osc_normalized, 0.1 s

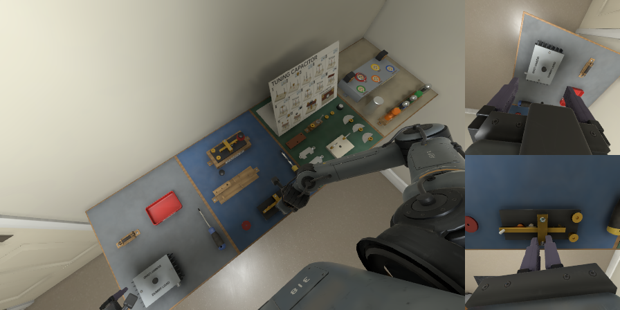R 177 -279 59, -1 0 -100, 17 -98 0, 15. L 221 325 219, 11 -9 -99, 99 14 10, 94. Base. Head -36 69. Camera 205 -33 955, 29 -22 -93, -59 -81 0

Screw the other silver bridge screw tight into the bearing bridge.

[0.001, 0.002, 0.003, -0.001, -0.001, 0.337, 0.69, 0.000, 0.000, 0.000, 0.000, 0.000, 0.000, -1.00, 0.000, 0.000, 0.000, 0.000, 0.000]
